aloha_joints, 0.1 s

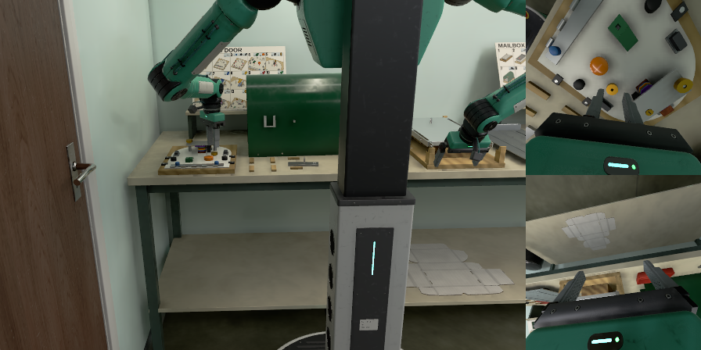R joints -17 75 -70 131 -41 -59 108, 200 -342 94, 59 0 -81, 0 100 0, 110. L joints 26 45 -38 78 51 -81 -39, 568 437 71, 0 1 -100, 82 57 0, 35. Torso joints 900. Base. Camera -1178 272 532, 95 -1 -32, -2 -100 -1
[0.459, 0.778, -0.656, 1.358, 0.887, -1.407, -0.678, 0.32, -0.296, 1.307, -1.225, 2.278, -0.707, -1.027, 1.880, 1.00, 0.900, 0.000, 0.000, 0.000]

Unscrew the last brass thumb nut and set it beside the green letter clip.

[0.504, 0.808, -0.700, 1.338, 0.937, -1.395, -0.992, 0.32, -0.295, 1.307, -1.225, 2.278, -0.706, -1.027, 1.879, 1.00, 0.900, 0.000, 0.000, 0.000]
